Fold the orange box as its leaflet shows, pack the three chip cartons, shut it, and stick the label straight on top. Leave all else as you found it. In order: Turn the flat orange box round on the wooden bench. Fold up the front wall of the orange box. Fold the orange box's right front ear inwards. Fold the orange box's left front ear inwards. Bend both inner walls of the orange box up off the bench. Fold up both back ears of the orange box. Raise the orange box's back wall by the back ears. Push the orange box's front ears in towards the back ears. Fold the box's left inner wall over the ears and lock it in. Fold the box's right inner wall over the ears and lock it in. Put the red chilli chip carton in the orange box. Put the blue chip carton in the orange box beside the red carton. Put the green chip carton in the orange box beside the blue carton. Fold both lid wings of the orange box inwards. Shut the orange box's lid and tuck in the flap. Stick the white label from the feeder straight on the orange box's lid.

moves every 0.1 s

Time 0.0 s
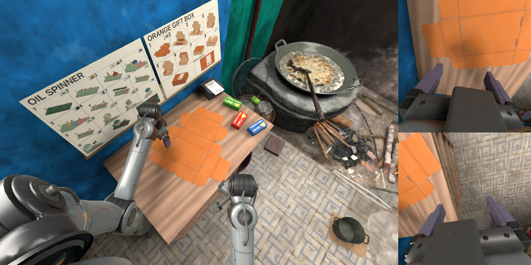C560 R533690282500600500572500431094e528651193 L455693353500600500572500431094e438654265 E544560

hold
R500497500 L500497500
R500490500e500491500 L500490500e500491500
R500482500e500482500 L500482500e500482500
R500477501e500478500 L500477501e500478500
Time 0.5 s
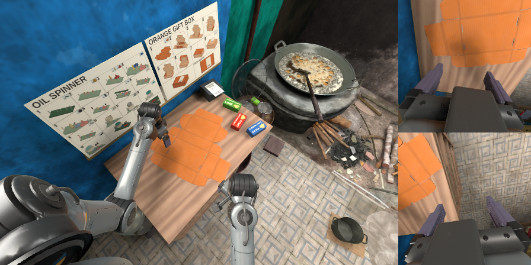C560 R533689282500600500572500431094e528653194 L455692353500600500572500431094e438655265 E544560

R500476500e500479501 L500475500e500479501
R500477500e500480501 L500477500e500480501
R500481500e500480500 L500481500e500480500
R500486500e500480499 L500487500e500480499
Re500487499 L500494500e500487499
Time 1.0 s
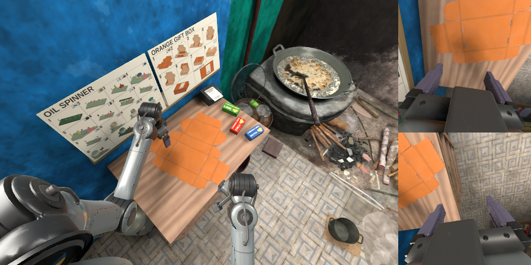C560 R533689282500600500572500431094e528652194 L455693353500600500572500431094e438655265 E544560

hold
hold
hold
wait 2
R498501499
R494505496500499499500
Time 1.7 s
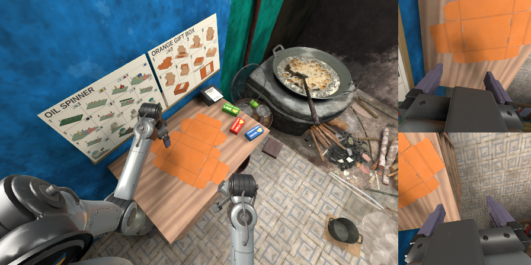C560 R533690282500600500572500431094e528651193 L455693353500600500572500431094e438654265 E544560

R488512490500497497500
R482519484500496496500
R477526478500495495500e510505477
R471531470500493495500e513505472
R466535460499492496500e512504468
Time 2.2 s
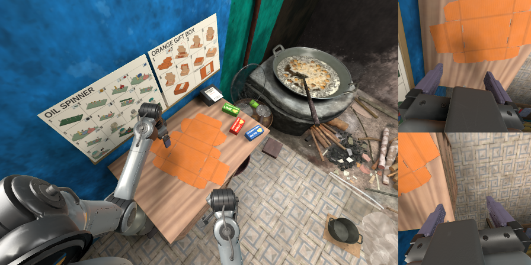C560 R522702272508600500578494438094e532654182 L455693353500600500572500431094e438654265 E544560

R462537452499492498500e511503466
R461538444498492499500
R462535438498491499500
R465531436497492500500
R470525439497493501500
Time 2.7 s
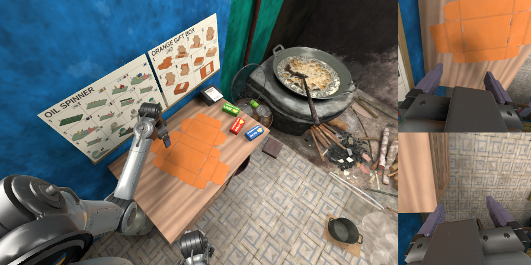C560 R501721240511599498587489451094e539654163 L455693353500600500572500431094e438654265 E544560

R475519446497494502500
R482514457498496501500
R488508472499497501500
R495503487
R498501496
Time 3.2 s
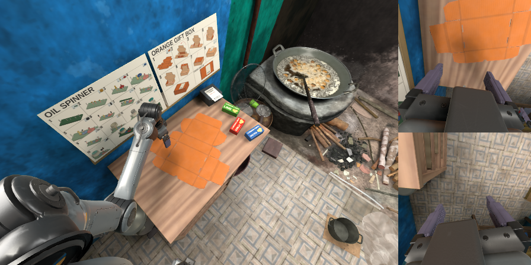C560 R493728220510599496590490458094e543652155 L455693353500600500572500431094e438654265 E544560

R499500500499500500500 L500500500
hold
hold
L501500500
L505500501501501500500
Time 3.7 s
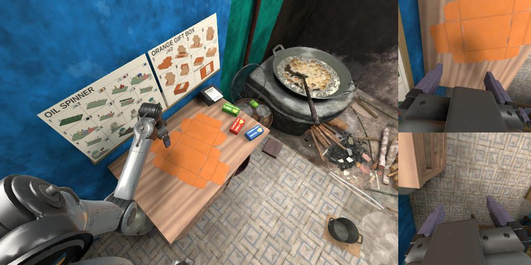C560 R492728220510599495590489458094e542652155 L455693353500600500572500431094e438654265 E544560

R500500500 L513501504502503501500
L523502506503505501500
L533502508504507501500e506498507
L542503507505509501500e508498508
L551504506506511501500e507498510
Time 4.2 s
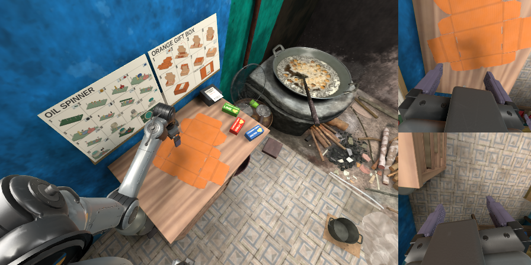C560 R492728220510599495590489458094e542652155 L470694356498600507564506424094e439654269 E544560

L560505503507512500500e508498511
L568505497508514499500e509497511
L573507488508517498500e509496511
L576509478507520497500e510496511
L577511467505524496500e511496510
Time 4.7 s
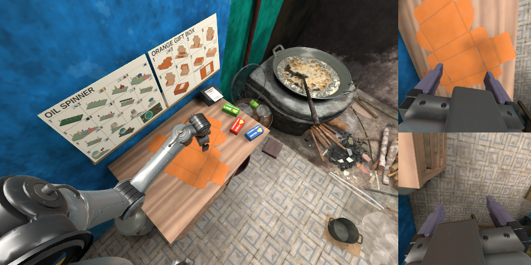C560 R492728220510599496590489458094e542652155 L508698352504598520539517410094e444652276 E544560

L576513454504528496500e512496509
L571516441502533496500e512496507
L563518429500537497500e513497505
L554518420499540498500e514497504
L542518414498542499500e513497502
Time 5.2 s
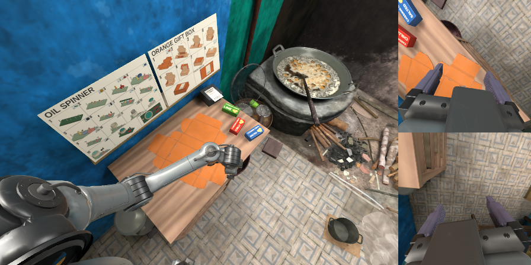C560 R492728220510599495590489458094e542652155 L544707318521597516478520405094e451649281 E544560

L528519411497542500500e512497501
L514520413497541501500e511497501
R500500500 L501521418496539502500e511498501
L490521427495536503500e510498501
L482520436495532505500e509497500
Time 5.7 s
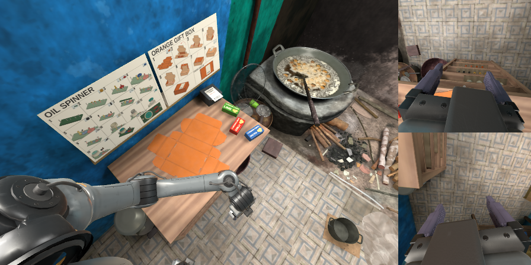C560 R492728220510599495590489458094e542652155 L549718272521598493418514444094e457648282 E544560

L477518446496529505500e509497500
L475515456496525505500e507498501
L474513466497520505500e506498501
L477510474497516505500e505498500
L482507482497512504500e504499500
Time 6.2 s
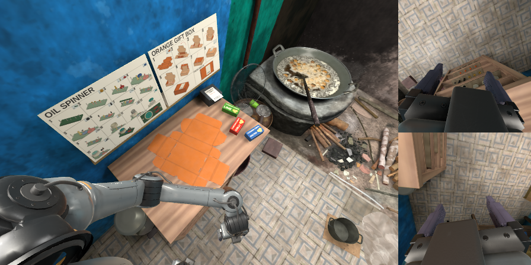C560 R492728220510599495590489458094e542652154 L536727250505598481401502484094e460647282 E544560

L489504490498508502500e503499500
L495502496e501500500
hold
hold
hold
B501499502
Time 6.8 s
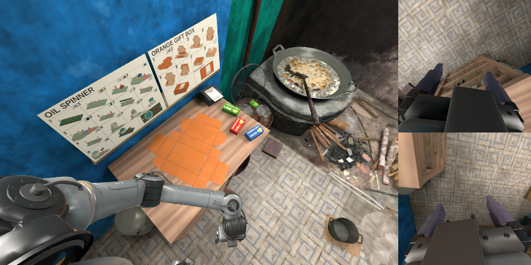C560 R492728220510599495590489458094e542652155 L533728247502598479400500491094e460647282 E544560

B503498506
B506495513
B510493521
B514490528
B517488534
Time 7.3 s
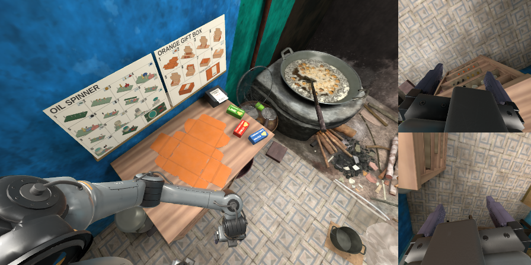C560 R492728220510599495590489458094e542652155 L533728247502598479400500491094e460647282 E544560

B520486540
B524484546
B527482552
B529480558
B531479562
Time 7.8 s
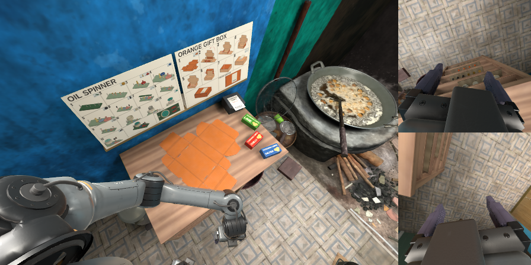C560 R492728220510599496590489458094e542652155 L533728247502598479400500491094e460647282 E544560

B533478566
B536477570
L500500500 B538475574
B539474577
B540474579
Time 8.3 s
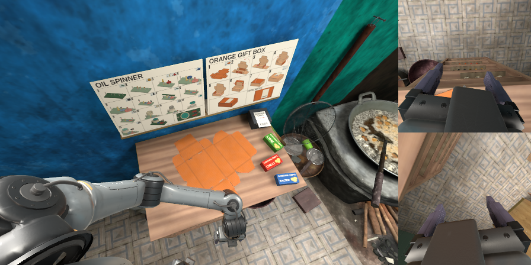C560 R493728220510599496590489458094e542652155 L533728247502598479400500491094e460647282 E544560

B541474581
B542473582
B542473582
B542473582
B541474581
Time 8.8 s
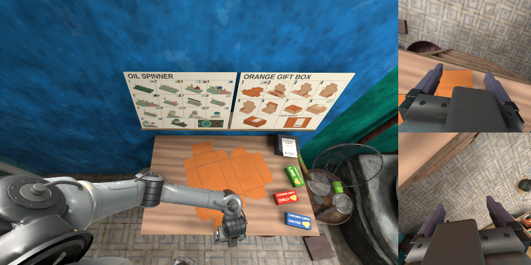C560 R493728220510599496590489458094e542652155 L533728247502598479400500491094e460647282 E544560

B541474579
B540474577
B538475575
B536476572
B535477569
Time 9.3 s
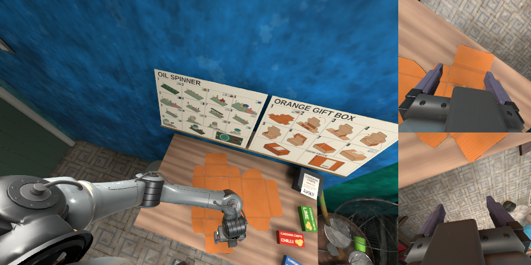C560 R493728220510599496590489458094e542652155 L533728247502598479400500491094e460647282 E544560

B533479564
B530480559
B527482554
B524483549
B521485543
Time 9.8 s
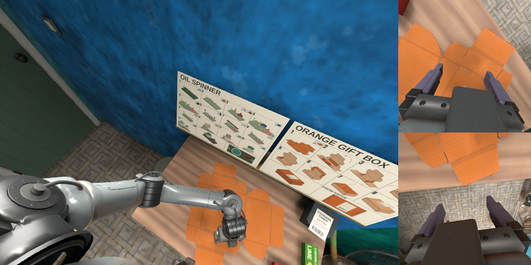C560 R493728220510599496590489458094e542652155 L533728247502598479400500491094e460647282 E544560

B518487537
B515490530
B512492523
B508494517
B505496510
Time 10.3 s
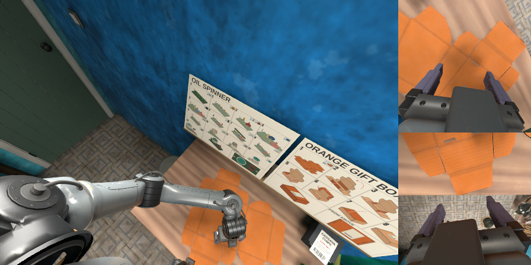C560 R493728220510599496590489458094e542652154 L533728247502598479400500491094e460647282 E544560

hold
hold
hold
hold
hold
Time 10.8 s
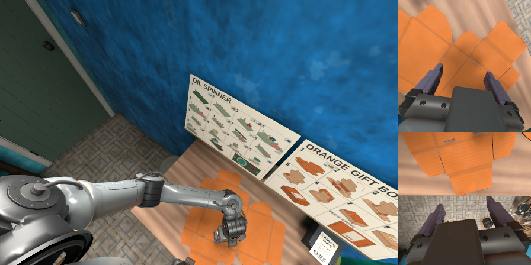C560 R492728220510599495590489458094e542652154 L533728247502598479400500491094e460647282 E544560

E496500
E479502
E449506
E415510
E387513
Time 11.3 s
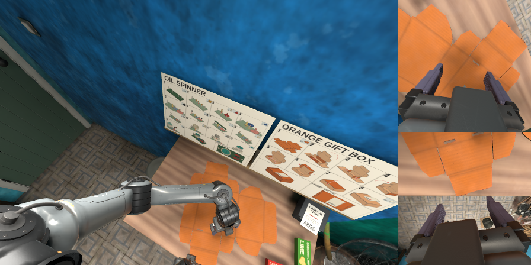C562 R496728219511599498598489481094e560652167 L529727255507598480406500467094e450646271 E530561

E370515
E367516
E378514
E402511
E436507
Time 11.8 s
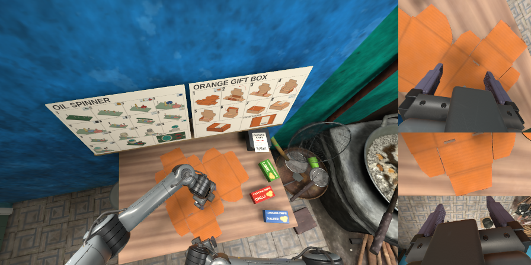C566 R506726219510599505589489545094e588651217 L510726268518598489445500416094e438645233 E492565

hold
hold
hold
hold
hold
hold
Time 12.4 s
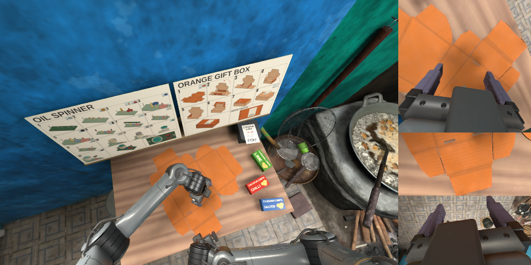C566 R507726220509599505585489551094e589650224 L508726268519598490452500413094e438645228 E488566

R498511502500499500488 L497510502500499500479
R495522504500498500476 L494520504500499500460
R493525505500498500500 L493524505500498500460
R494525505500498500464 L493524506500498500460
R495525505500498500500 L494523506500498500460
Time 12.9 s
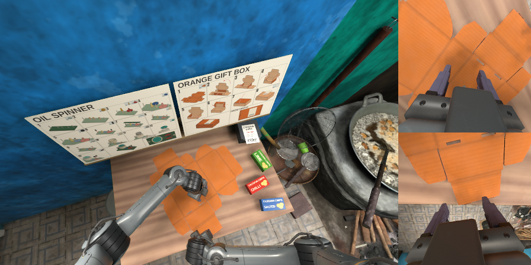C566 R505738222509599506583489554069e585652220 L505737271519598490454500411053e438645229 E488566

R495524505500498500478 L494523505500499500460
R496519504 L495522504500499500470
R497514503 L495519504501498500500
R499510501 L497515502
R500506500 L499511501
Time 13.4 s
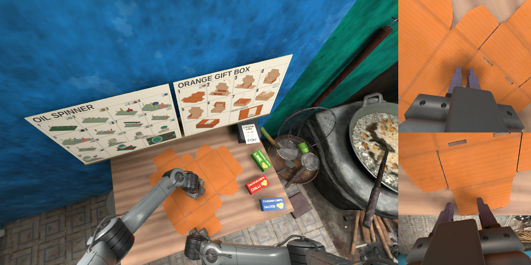C566 R503747223509599506583489555054e579653219 L502748273519598491456500410016e441644231 E488566

R500503501 L501506501
R500501501
L500504500500500500500
hold
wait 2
R503502502 L500503500
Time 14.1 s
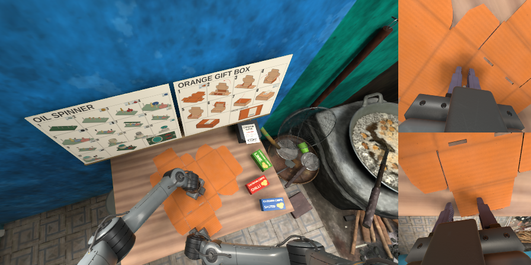C566 R503748224509599506583489555054e579653218 L502748273519598491456500410016e442644231 E488566

R505504503 L500502500
R505503503
R507502504500498500500 L500502501500499500500
R518501506500492500500 L500502501500493500500
R528501507500486499500 L501502502500486500500
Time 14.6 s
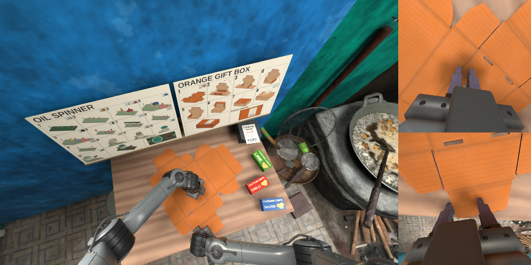C566 R508748226508600506578490562054e583652219 L502748273519598492463500407016e442644230 E488566

R531501508501483499500 L501502501500483500500
R531501509501482499500 L501502501500482500500
R531501511500482499500 L501502501500482500500
R530502512500483499500 L501502501500483499500
R528501515500483500500 L500502501500483499500
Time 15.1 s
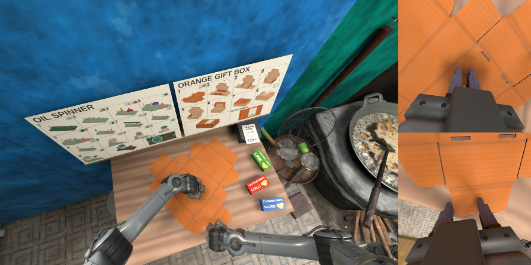C566 R524748231505600508554490584055e598648225 L502748274521598499495500400016e440647224 E488566

R528501517500482499500 L501502502500482500500
R526501519501482499500 L502503502500482500500
R524501520501482499500 L501502501500483500500
R523501522501482499500 L500502500500483500500
R522501524500483499500e513489520 L500502501500483500500
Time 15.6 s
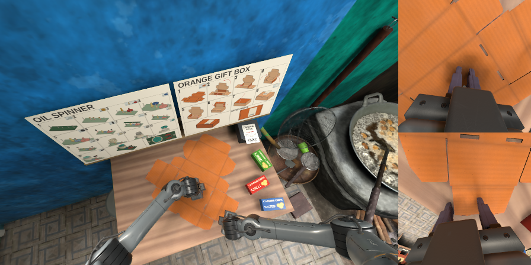C566 R537748242502600510523490597054e609642233 L502748275520598506529500404016e440649217 E488566

R520501526500483500500 L500502502500483500500
R518501527501482500500 L499502502500482500500
R516501528501482499500 L500503502500482499500
R514501533502483499500 L499502502500483500500
R512501539503483500500 L498502504501483500500
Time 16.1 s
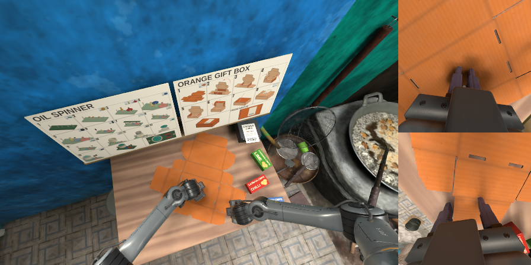C567 R545748253499600507489493599058e614636242 L502748276517598512559500419016e441651211 E488566

R510500541504484500500 L498502505501484500500
R498499499500502500500 L501499505501500500500
L500499505
hold
hold
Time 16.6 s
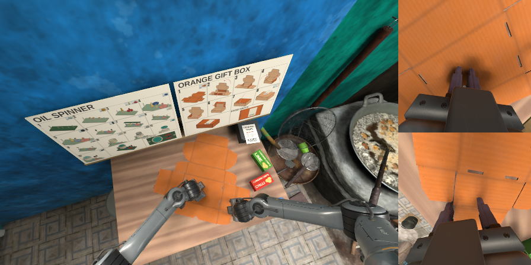C566 R545748254499600507488493599054e614636243 L502748276516598513560500420016e441651210 E488566

hold
R501501500501510500500 L487489505499507501540
R504501500502519500500 L473481511498516503540
R504501500503522500500 L460486518497523506540
R505501500503521500500 L455495521496527507540
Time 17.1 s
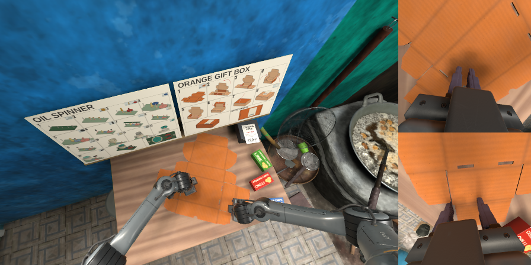C566 R547748254501599510515490598054e615636239 L489742282513599506536501407019e436650214 E488566

R504501500502513500500 L451500522496529507540
L450501522496529506540
L450500522496529507540
R499502499 L453501521496527507529
R499502499500500500500 L466508514497520505500
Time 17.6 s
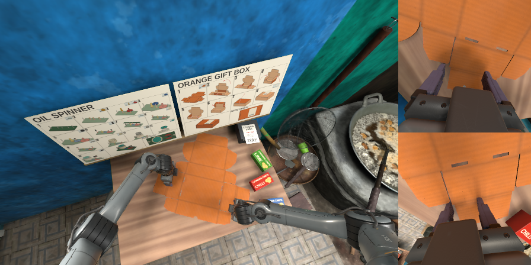C566 R548748254502599511522489597054e615636237 L463743294500600495484495401084e430640234 E488566

L482515507498511502500
L495514498499505501500
R499502500500499500500 L501509493500501501500
R499502500500496500500 L498505484501496501500
R498502501501493500500 L492502479501493500500
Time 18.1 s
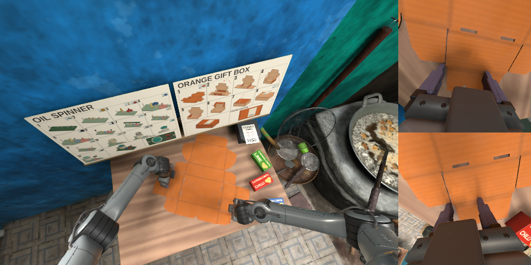C566 R548748254502599510519490598054e615637238 L459748290498600494481494402084e431640236 E488566

R498502501501492500500 L488501475500492500500
R498502502501492500500 L490500476500492500500
R498502502501491500500 L491500476500492500500
R498502503501491500500 L491500476500492500500
R498502504501491500500 L491500476500492500500
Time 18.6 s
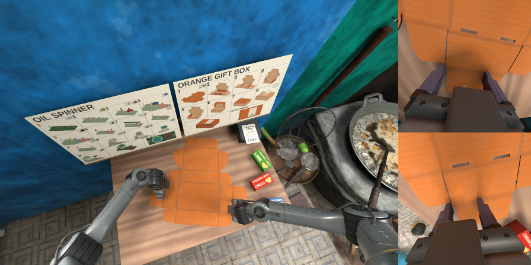C566 R546748254500599510504490599055e615636240 L454748276499600494496494400084e421643222 E488566

R497502505501491500500 L491500476499492500500
R497502506501492500500 L491501476499492500500
R496502507501492500500 L492500477500492499500
R494502506502491500500 L492500476500492500500
R493501506502491500500 L492500475500492500500
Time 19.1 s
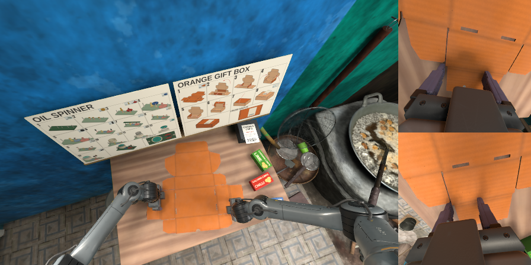C566 R544748255499600510488490599054e613636243 L450748262501600494512494401084e414644208 E488566

R492502507502492501500 L493500476500492500500
R492502505501493501500 L493500477500492500500
R494502504501496501500 L496500486
L496500496
R495501503502500501500
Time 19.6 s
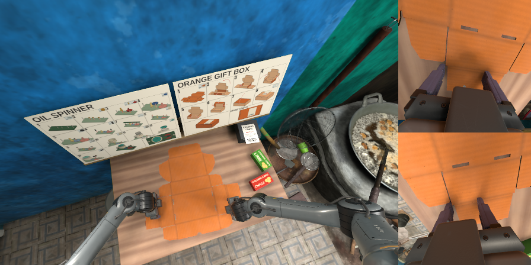C566 R543748256498600509479491597055e612636245 L448748254501600494521494402084e410644199 E488566

L499500501
hold
hold
R502490494501501501497 L504488506500500499471
R504480484e516489498 L512477510501500497460
R492485475e504498497 L530483509503500495460
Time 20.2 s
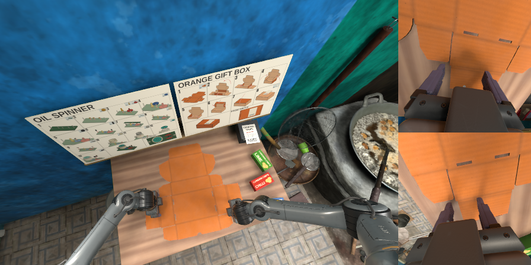C566 R544744252498599510479490597054e616634244 L450743257503600495520494402084e410644199 E488566

R471495472500501500496e485513495 L546496504503500493460
R459500469 L551500503504500493500
R458500471 L552500505504500492460
R460500472 L552501505504500492461
R460502474499500500500 L549504506504500494500
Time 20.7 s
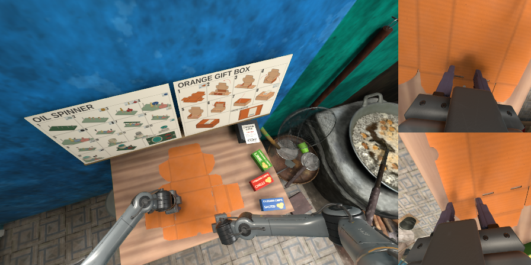C566 R524742237498599510480490598050e603643241 L477742260517599502520498402044e419648200 E488566

R458506479 L539509505502500496500
R459510485 L528514505
R474511492 L514514503
R492510498 L504510501
R500506501 L501506500
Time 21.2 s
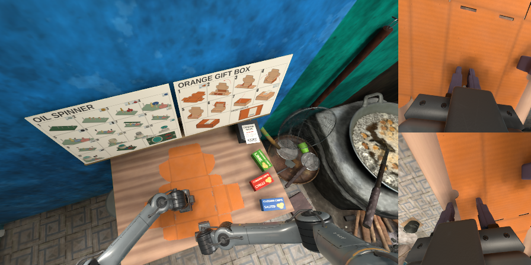C566 R508747229498600509480491598050e588649237 L490748262520598503520499402016e428650205 E488566

hold
hold
hold
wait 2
R502500500
hold
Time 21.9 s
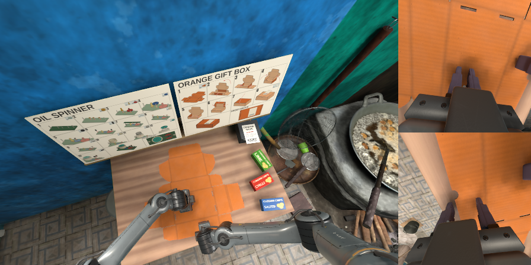C566 R509748230498600509480491598050e588649237 L490748262520598503520499402016e428650205 E488566

hold
hold
R499502501 L499507500
R498504503 L499510500
R498503506
R498502509
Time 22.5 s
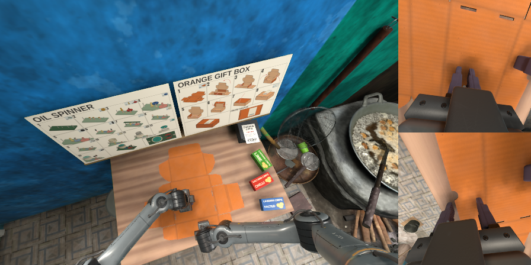C566 R508748230498600508480492598051e587649237 L490748262520598504520499402016e428650205 E488566

R498502511
R498501513
R498495512
R498489512
R497483513
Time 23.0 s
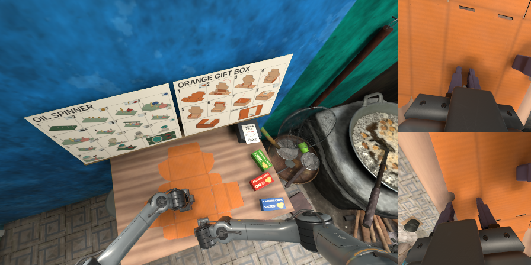C566 R508745233499600508480492598052e588649237 L490748263520598504520500402016e428650205 E488566

R497483510
R501494496
R506507478
R504515483
R501517496
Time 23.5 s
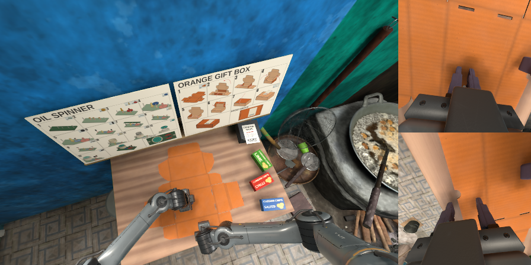C566 R508747230498600509480491598050e588649237 L490748262520598504520500402016e428650205 E488566

R499511506
R499502511
R499493512
R499483510
R499477509503500500500
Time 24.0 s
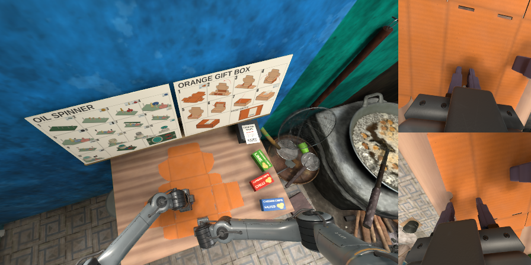C566 R507743235498600509480490598050e588649237 L490748262520598504520500402016e428650205 E488566

R499477510505500501490
R499479515506499505500
R501482521506498509477e516485530
R502490525499498510500e520488515
R503499528491499510475e519494496
